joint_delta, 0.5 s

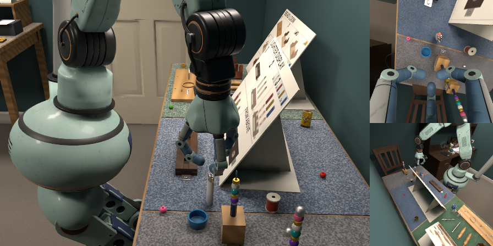R joints 72 22 108 12 48 -43, 132 -442 156, 1 0 -100, 80 -60 1, 22, tips 0 -20 133, 17 10 132, -16 9 132. Torso joints 248. Base. Camera -106 -951 548, 30 83 -47, 94 -34 0

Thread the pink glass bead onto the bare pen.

R542501674554340388501t500500500i500500500m500500500 B500500500
